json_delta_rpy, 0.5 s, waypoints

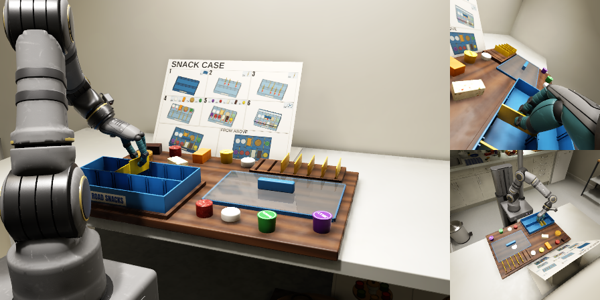R 430 89 82, 25 -10 -96, -13 -99 7, 0, tips 14 34 104, 19 44 106, 4 46 105. Base. Camera -365 -441 406, 88 35 -31, 36 -93 -2

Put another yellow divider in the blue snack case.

{"arm": {"position": {"x": -1.4, "y": -0.7, "z": -26.2}, "rotation": {"roll": 0.4, "pitch": -3.7, "yaw": 0.7}, "thumb": {"thumb_x": 3.7, "thumb_y": 16.1, "thumb_z": -6.3}, "index": {"index_x": -2.1, "index_y": -12.2, "index_z": -5.3}, "middle": {"middle_x": -0.5, "middle_y": -4.8, "middle_z": -2.0}}, "base": {"forward": 0.1, "left": 0.2, "turn_left": 0.0}}
